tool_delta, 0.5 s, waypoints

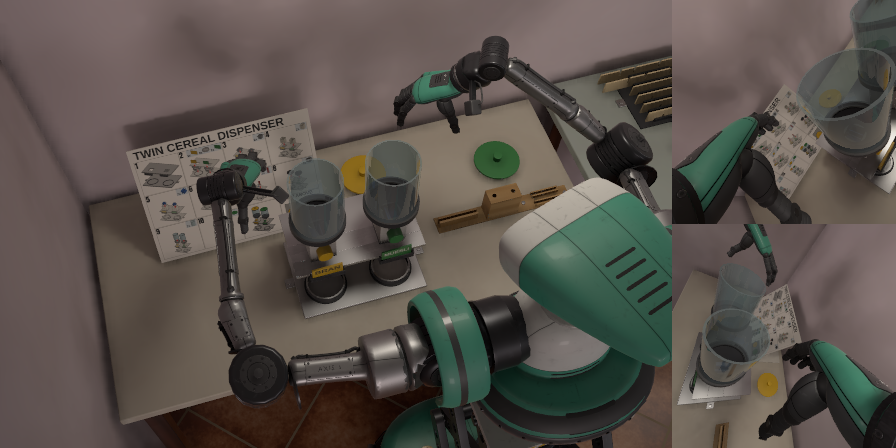R 155 1283 982, 0 100 -3, -97 0 24, 96, tips 15 -13 123, 21 98 125, 4 100 125, -13 100 121, -28 99 105. L -195 1340 842, -1 100 0, -16 0 -99, 96, tips 15 26 115, 21 -120 115, 4 -120 116, -12 -121 113, -28 -116 93. Base. Camera 2464, -2 86 50, 100 2 0

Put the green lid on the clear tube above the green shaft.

R420453579500500521460t500522502i500478500m500476500r500476500l501495502 L500500500t500500500i500500500m500500500r500500500l500499500 B500500500
